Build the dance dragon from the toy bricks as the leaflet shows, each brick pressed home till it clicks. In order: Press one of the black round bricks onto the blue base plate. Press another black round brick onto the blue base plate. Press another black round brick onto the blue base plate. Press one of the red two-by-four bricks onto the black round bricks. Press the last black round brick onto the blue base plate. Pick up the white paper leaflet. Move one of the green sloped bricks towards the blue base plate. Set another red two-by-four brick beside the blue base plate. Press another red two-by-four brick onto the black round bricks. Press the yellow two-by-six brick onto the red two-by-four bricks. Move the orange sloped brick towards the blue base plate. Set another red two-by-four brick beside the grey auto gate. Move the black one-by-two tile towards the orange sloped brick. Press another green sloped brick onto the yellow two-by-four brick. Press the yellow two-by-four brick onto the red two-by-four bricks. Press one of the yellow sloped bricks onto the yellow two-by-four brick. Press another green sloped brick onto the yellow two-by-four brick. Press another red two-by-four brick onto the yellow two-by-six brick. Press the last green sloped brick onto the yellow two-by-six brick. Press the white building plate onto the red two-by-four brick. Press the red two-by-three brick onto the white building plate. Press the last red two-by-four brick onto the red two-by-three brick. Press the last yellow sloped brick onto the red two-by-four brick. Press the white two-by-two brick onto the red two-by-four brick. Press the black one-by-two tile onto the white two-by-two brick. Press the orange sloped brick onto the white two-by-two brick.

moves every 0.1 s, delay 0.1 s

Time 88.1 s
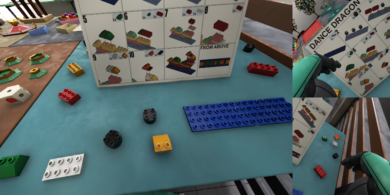C552 R586481282500600501509499600096t515488623i521606624m504606625r487607622l472604602e619501222 L469493295500600500492500400096t515512623i521394624m504394625r487393622l472396602e394487259 E505523

hold
R500497499 L500497499
R500492498e500493497 L500492498e502498504
R499486497501500500500e500487495 L500486497501500500500e503495505
R499481496e500482494 L500481497e502488503
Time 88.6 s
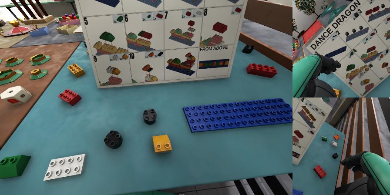C551 R586481282500600501509499600096t515488623i521606624m504606625r487607622l472604602e619501223 L469492296500600501492501400096t515512623i521394624m504394625r487393622l472396602e395489262 E505523

R500478497e500479495 L499478497e502484500
R500474498501500500500e498475497 L500474498e503480499
R500473499e497476500 L500473499500500500500e505480500
R500476500e498476498 L500475500e503480498
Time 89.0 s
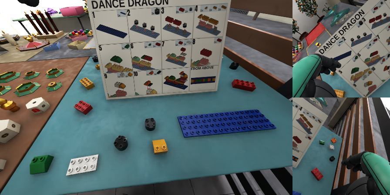C547 R587485287500600502509498600096t515488623i521606624m504606625r487607622l472604602e619506228 L470496302500600501492501400096t515512623i521394624m504394625r487393622l472396602e398495269 E505523

R500477500e499475494 L500477500e501479496
R500476499e499473493 L500476500501500500500e501478495
R500476499e499473493 L500476499e501477494
R500477500e499474493 L500477500e501477494
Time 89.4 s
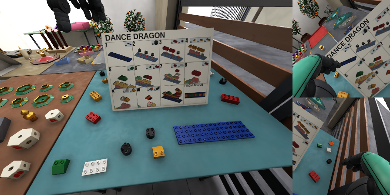C542 R588490294500600502509498600096t515488623i521606624m504606625r487607622l472604602e619510232 L471501309500600502491502400096t515512623i521394624m504394625r487393622l472396602e399501274 E505523

R500477500e499474493 L500478501e501477494
R500478500e499474493 L500478501e501477494
R500476500e498474494 L500476500e502477494
R500479501e498476495 L500479500e502480495
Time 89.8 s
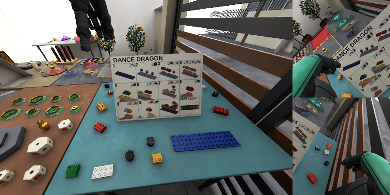C539 R588495300500600502510498600096t515488623i521606624m504606625r487607622l472604602e619514236 L472506315500600502491502400096t515512623i521394624m504394625r487393622l472396602e400506278 E505523

R499480501e498478496 L500480501e502482496
R499482501e498479496 L500481501e502482496
R500482500e498480496 L500481500e502483497
R501483500e499481496 L499483500e502484496
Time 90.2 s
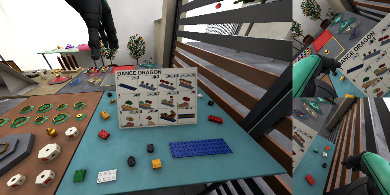C536 R589498306500600502510498600096t515488623i521606624m504606625r487607622l472604602e618516239 L472509321500600502491502400096t515512623i521394624m504394625r487393622l472396602e402510282 E505523

R500481500500500500500e498480497 L500482500499500500500e502483496
R500483500e498481498 L500483501e503484497
R500483501e498482498 L500484501e503485498
R500483501e498480497 L500482501e502484497
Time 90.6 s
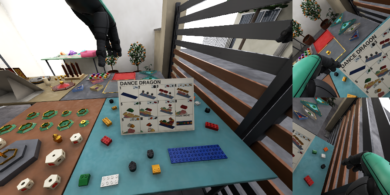C533 R589501310500600502510498600096t515488623i521606624m504606625r487607622l472604602e618518242 L473512325500600501491501400096t515512623i521394624m504394625r487393622l472396602e403513285 E505523

R500483501e498481498 L500482500e503485498
R500482501499500500500e498480499 L500482500e504485498
R500483501e498479497 L500483501e503485498
R500487501e500483495 L500487502e502488499
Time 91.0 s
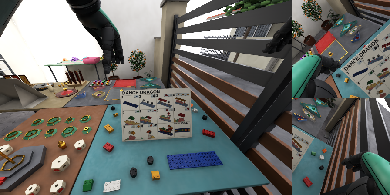C531 R590504316500600501510499600096t515488623i521606624m504606625r487607622l472604602e618520246 L473515330500600501491501400096t515512623i521394624m504394625r487393622l472396602e405517288 E505523

R500492501e500490498 L500493501499500500500e504495502
R500496501e499496501 L500497501e504501502
Le503505503
R500499501
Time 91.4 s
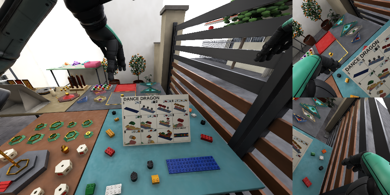C530 R590507318500600501510499600096t515488623i521606624m504606625r487607622l472604602e618523247 L473518333500600500491500400096t515512623i521394624m504394625r487393622l472396602e406522291 E505523

hold
hold
E500501
E498516
